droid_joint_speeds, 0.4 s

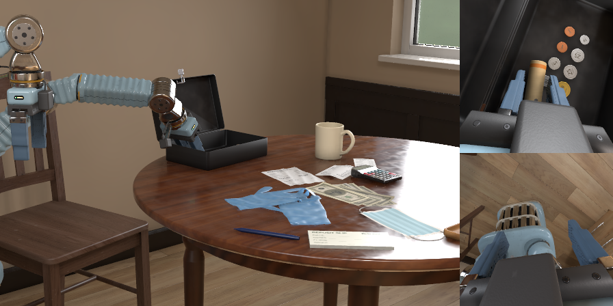R joints -22 9 2 71 -20 108 19, 424 -202 172, 0 0 -100, 0 -100 0, 94. L joints -14 37 -26 58 -38 65 64, 675 412 25, 29 54 -79, 88 -48 0, 36. Torso joints 253. Camera 907 -1583 508, -6 97 -24, 100 7 1

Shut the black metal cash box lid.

[0.00, 0.00, 0.00, 0.00, 0.00, 0.00, 0.00, 0.00, -0.06, -0.05, 0.02, -0.22, 0.02, 0.22, -0.16, 0.57, 0.000]
